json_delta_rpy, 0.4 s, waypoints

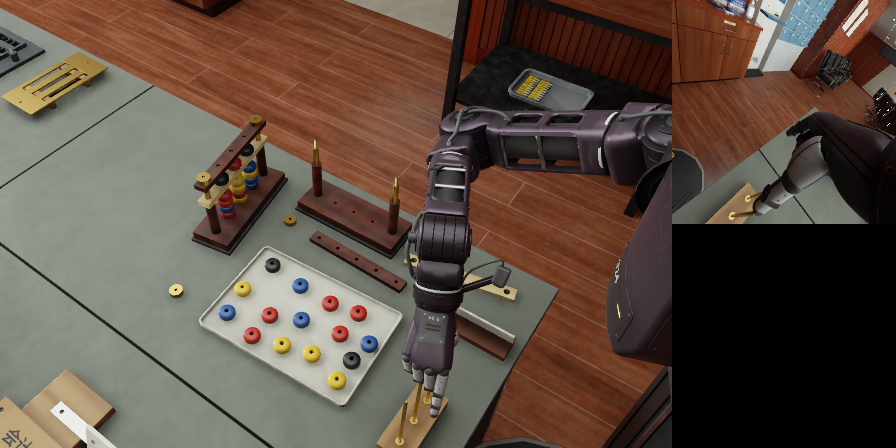R 312 88 273, -12 0 -99, 3 100 0, 61, tips 13 -11 103, 13 89 104, 5 37 63, -8 34 56, -18 32 51. Base. Camera 336 518 1061, 18 -64 -75, -97 -26 -1

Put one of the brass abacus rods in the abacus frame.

{"arm": {"position": {"x": 8.9, "y": 0.5, "z": -11.7}, "rotation": {"roll": -0.1, "pitch": -0.1, "yaw": 0.0}, "grip": 0.55, "thumb": {"thumb_x": 0.0, "thumb_y": 12.0, "thumb_z": 1.0}, "index": {"index_x": 0.0, "index_y": -11.0, "index_z": 1.0}, "middle": {"middle_x": 0.0, "middle_y": 0.0, "middle_z": -0.1}, "ring": {"ring_x": -0.1, "ring_y": -0.1, "ring_z": 0.4}, "little": {"little_x": -0.3, "little_y": -0.3, "little_z": 0.4}}, "base": {"forward": -0.1, "left": -0.1, "turn_left": 0.0}}
